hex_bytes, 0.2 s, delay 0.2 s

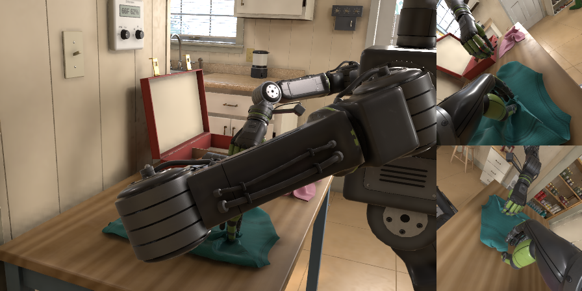R 102 364 1026, -1 100 -4, -46 -4 -89, 22, tips 15 28 124, 21 65 125, 4 65 125, -12 66 121, -27 68 109. L 52 432 834, 3 99 13, -20 13 -97, 13, tips 15 -33 124, 21 -61 125, 4 -61 125, -13 -61 121, -27 -62 109. Base. Camera 461, 1 27 96, 100 -4 0

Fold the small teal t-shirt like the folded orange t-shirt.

800800800800800800C538008008008008008008008008008008008008008008007E37D97B6800800800CDA800800800800800800800800800800800800800800800800800800
